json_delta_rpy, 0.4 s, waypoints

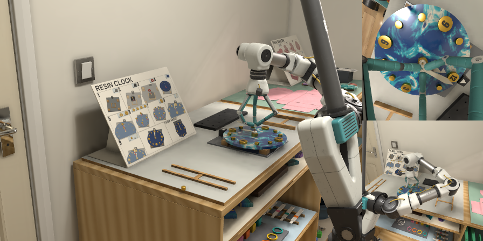R 441 -161 896, 0 1 -100, 100 5 0, 9, tips 0 -9 167, 10 5 168, -10 6 168. Base. Camera -286 1205 1418, 59 -75 -30, -78 -62 0

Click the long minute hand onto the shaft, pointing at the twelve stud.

{"arm": {"position": {"x": 0.2, "y": 1.3, "z": -3.9}, "rotation": {"roll": -0.2, "pitch": 0.1, "yaw": 0.2}, "grip": 0.00, "thumb": {"thumb_x": 0.0, "thumb_y": 8.5, "thumb_z": -4.5}, "index": {"index_x": -11.5, "index_y": -6.5, "index_z": -6.5}, "middle": {"middle_x": 11.0, "middle_y": -6.5, "middle_z": -6.5}}}
